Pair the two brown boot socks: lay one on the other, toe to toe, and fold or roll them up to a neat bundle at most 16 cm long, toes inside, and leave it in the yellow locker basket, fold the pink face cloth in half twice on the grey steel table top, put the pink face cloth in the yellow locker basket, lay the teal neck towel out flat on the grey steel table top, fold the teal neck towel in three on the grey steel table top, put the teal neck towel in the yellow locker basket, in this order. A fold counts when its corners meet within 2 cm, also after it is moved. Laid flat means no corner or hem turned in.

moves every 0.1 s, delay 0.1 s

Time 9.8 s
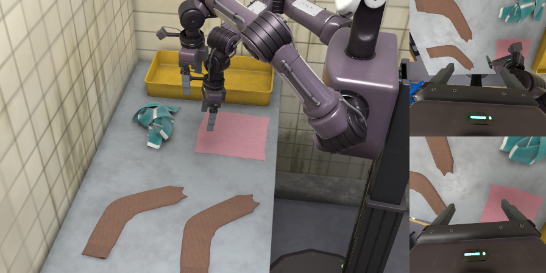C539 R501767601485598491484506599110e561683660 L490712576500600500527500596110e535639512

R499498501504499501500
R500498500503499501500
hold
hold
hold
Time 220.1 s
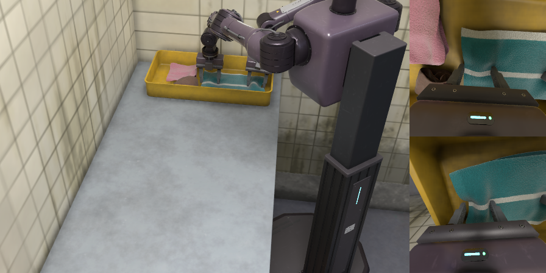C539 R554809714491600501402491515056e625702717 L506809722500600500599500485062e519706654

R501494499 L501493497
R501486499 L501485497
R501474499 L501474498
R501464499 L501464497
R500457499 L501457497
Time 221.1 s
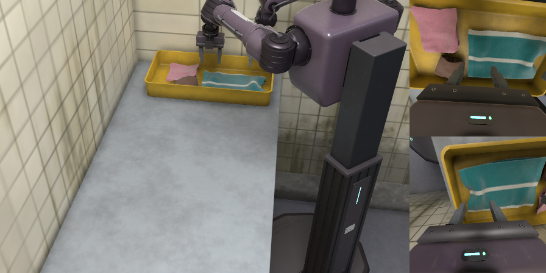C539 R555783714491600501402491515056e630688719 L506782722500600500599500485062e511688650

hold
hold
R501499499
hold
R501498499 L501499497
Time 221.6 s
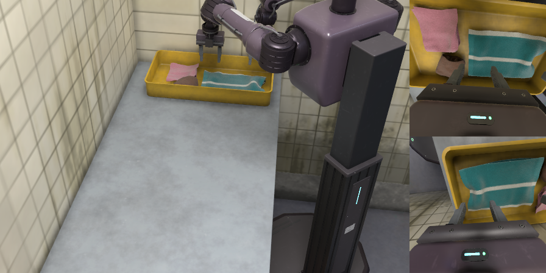C539 R555782714492600501401491515056e630687719 L506782722500600500599500485062e511688650

L501499496
hold
L501499498
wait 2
R502493495 L504493495
R505486490 L507486491
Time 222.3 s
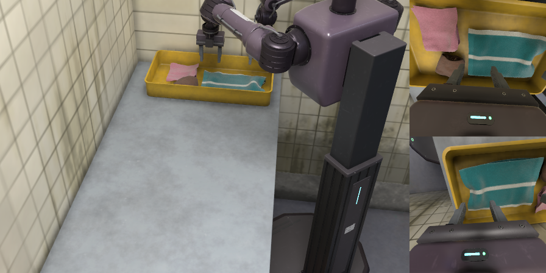C539 R555781714492600501402491515056e630687719 L506782721500600500599500485062e510687650

R508476484 L511477486
R511469480e508480499 L515469482
R511470480e507474497 L515469482
R509476484e504481497 L512476485e497483492
R504487491 L507487491
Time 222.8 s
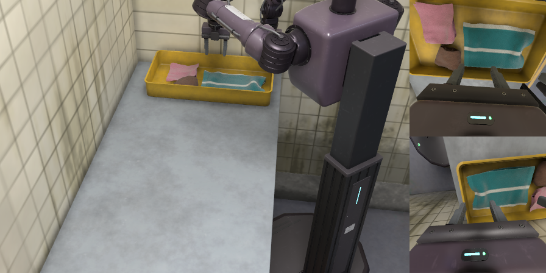C539 R559769706491600502402491515056e634678718 L512769715500600501599500485062e504679643

R501496498
hold
hold
hold
hold
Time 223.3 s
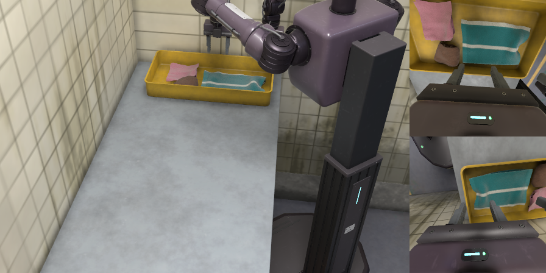C539 R560766705492600501402491515056e635676718 L513766713500600500599500485062e503676641

R501499498
R501500498
hold
hold
hold
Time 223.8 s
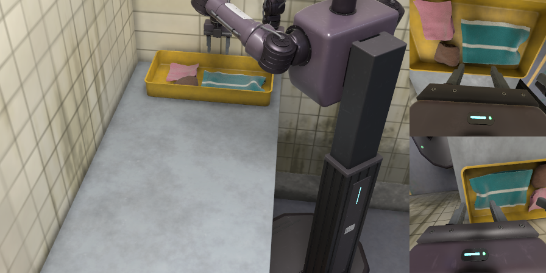C539 R560766704492600501402491515056e635676718 L513766713500600500599500485062e503675641

R498503500500500500496 L500504500500500500497
R495509502500500499484 L498510502
R490519506 L496518504
R484527510500500498467 L494526507
R480535513500500497500 L492535509500500500487
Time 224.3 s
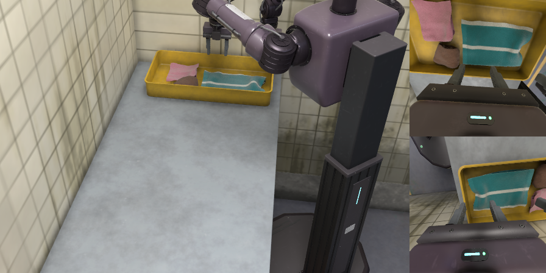C539 R557770705492600501401492515056e631678718 L512770714500600500599500485059e504678643

R477539514500500497461 L491540510500500500481
R477541514500500497500 L492541509
R480539513500500498481 L492539508501500501496
R485535509500500498500 L494536506
R489532506e477521485 L497533504
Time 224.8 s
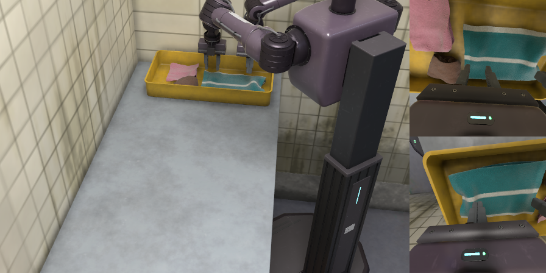C539 R545792714499600500401499515000e614691713 L507792720500600500599500485036e511693650

R495527503e484518490 L500528502
R499521501e490514493 L501524499500500500500
R501516500 L501518498
R501511499 L501512498
R501505499
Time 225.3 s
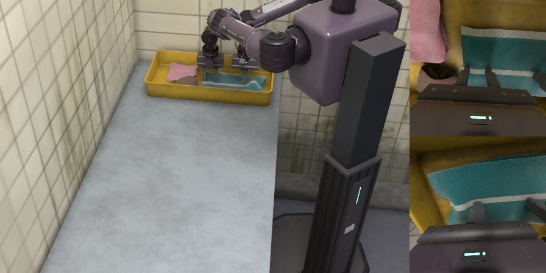C539 R542807716500600500401500515000e606700708 L506808722500600500599500485036e519706654

L501501497
hold
hold
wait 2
R501500500
R501500501
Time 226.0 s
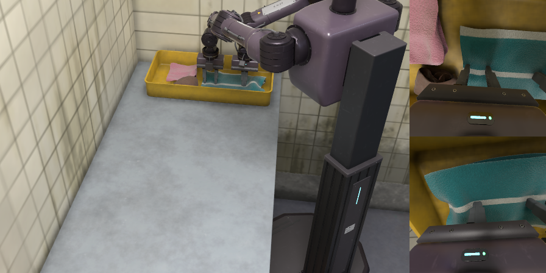C539 R542808716500600500401500515000e606701708 L506809722500600500599500485036e520706654

hold
hold
hold
R502499499
R503499499
R505499499 L501501497
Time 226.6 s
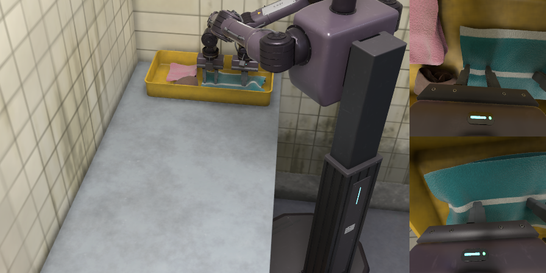C539 R542808716500600500401500515000e606701708 L506809722500600500599500485036e520706654

R508500499
R510500498
R512499498 L501501497
R514499498
R515500497
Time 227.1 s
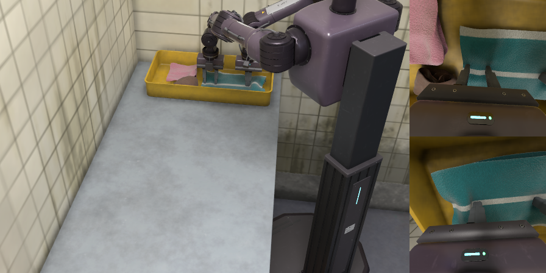C539 R546808715499600500401499515000e610700710 L506809722500600500599500485036e520707654

R515500497
R516500497
R516501497
R516502497
R517502497
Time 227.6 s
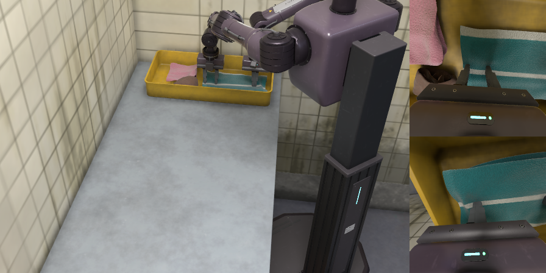C539 R553807714499600500401499515000e617698714 L506809722501600500599499485036e520707654

R517501497
R515501498
R513502498
R510501498
R506500498
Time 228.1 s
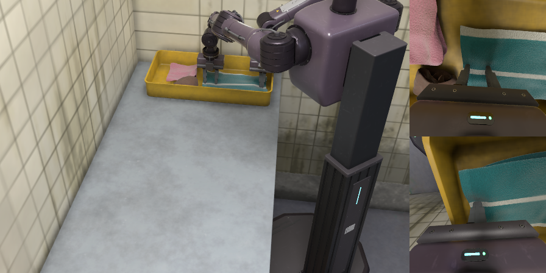C539 R561808713499600500401499515000e623698717 L506809722500600500599500485036e520707654

R503499499
R501499499
hold
hold
hold
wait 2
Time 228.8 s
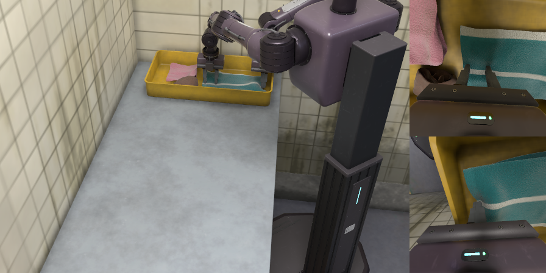C539 R562808713500600500401500515000e624698717 L506809722500600500599500485036e520707654

R499500499
hold
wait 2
R500497499
R500493499
R500487499
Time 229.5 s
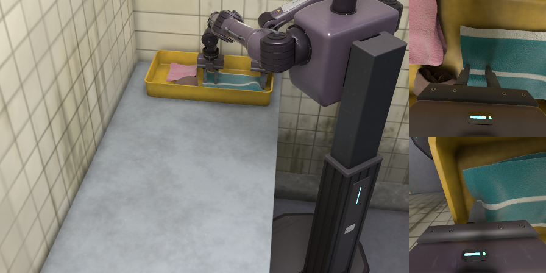C539 R562807713500600500401500515000e624698717 L506809722500600500599500485036e520707654

R500482499500500499510
R500475496500500499509
R499468493500500500519
R498461489e503478500
R498458487500500500527e501475498
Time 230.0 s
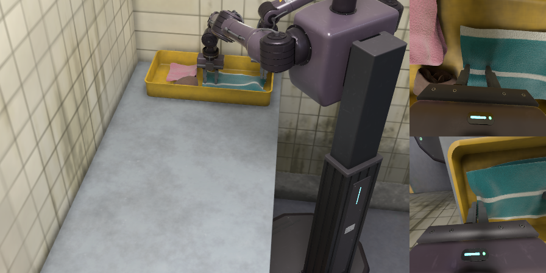C539 R561794711500600500401500515010e626691718 L506809722500600500599500485036e520707654

R498458486
R498462487500500500513
R498470490e499480496
R499478492e496479494
R500488495e496486495
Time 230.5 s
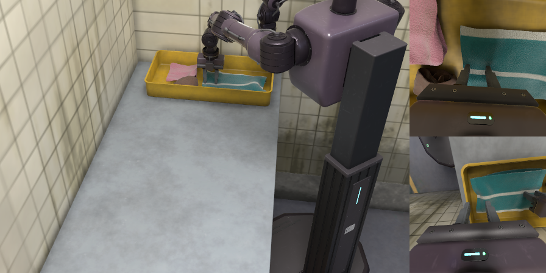C539 R560774705499600500401499515036e628678717 L506809722500600500599500485036e520707654

Re497497498
hold
hold
hold
hold
R499505501500500500504
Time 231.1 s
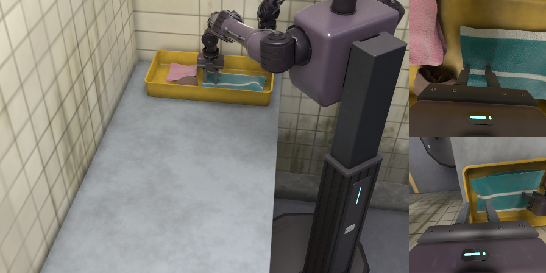C539 R560772704500600500401500515036e627675716 L506809722500600500599500485036e520707654

R497511504500500500513
R494520509
R492529513500500500524
R490536515
R490539516500500500506
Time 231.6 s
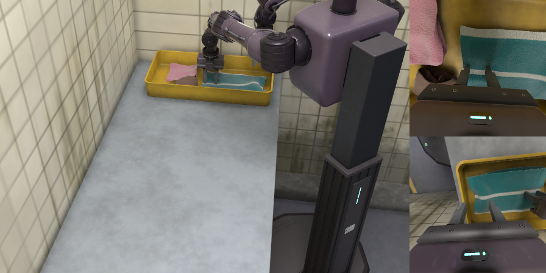C539 R557781708500600500401500515059e624680716 L506809722500600500599500485036e520707654

R492537513
R494534509
R497528505
R499522502
R500518500e492509496
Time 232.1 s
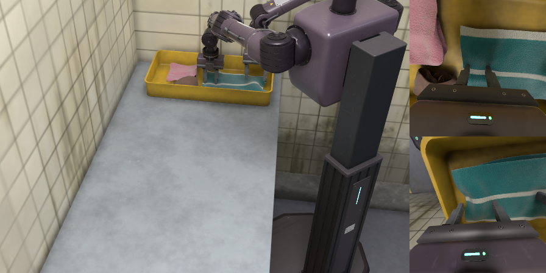C539 R553800715500600499401501515065e617693714 L506809722500600500599500485036e520707654

R500514499e493507496
R500509499
R501505499
hold
hold
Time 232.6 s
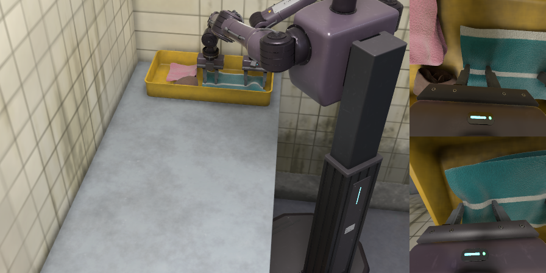C539 R553808715500600500401500515065e615696713 L506809722500600500599500485036e520707654

hold
R500500499
hold
R500501499
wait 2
R501500499
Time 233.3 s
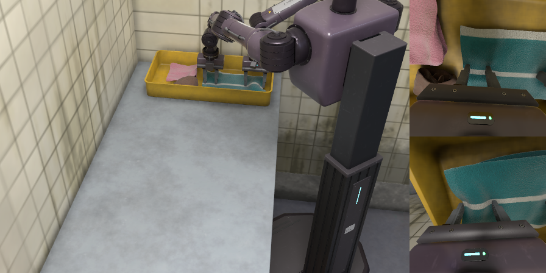C539 R553808715500600500401500515065e615697713 L506809722500600500599500485036e520707654

R501501499
hold
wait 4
R500501500
hold
R501500499500500500490
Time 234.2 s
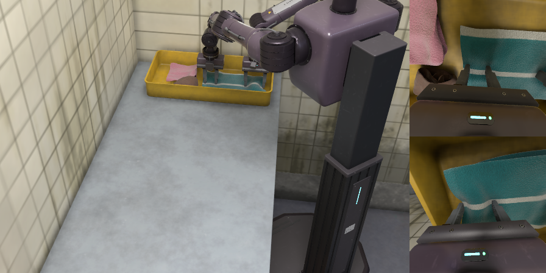C539 R553809715500600500401500515065e615697713 L506809722500600500599500485036e520707654

R501500499500500500490
R501501499500500500490
R501501499500500500490
R502501499500500499490
R502501499500500499490
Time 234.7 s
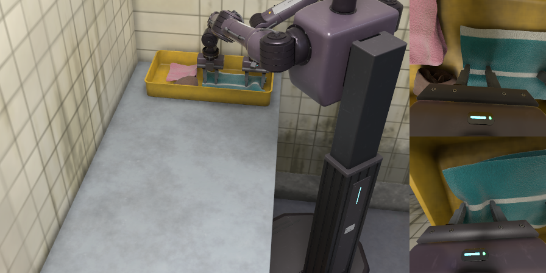C539 R553809715499600500401499515056e615697713 L506809722500600500599500485036e520707654

R502501499500500499490
hold
R503502499500500499490
R503502499500500499490
R503501499500500499490
hold
R503502499
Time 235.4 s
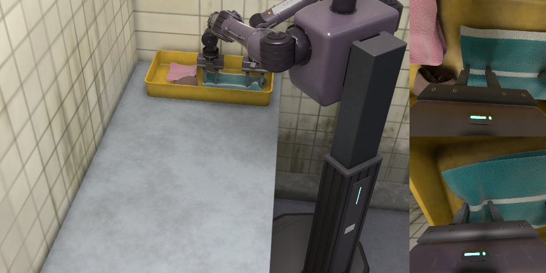C539 R552809715499600500401499515046e615697713 L506809722501600500599499485036e520707654

R503502500500500499490
R503502499500500499490
R504502499500500499490
R504502499500500499490
R504502499500500499490
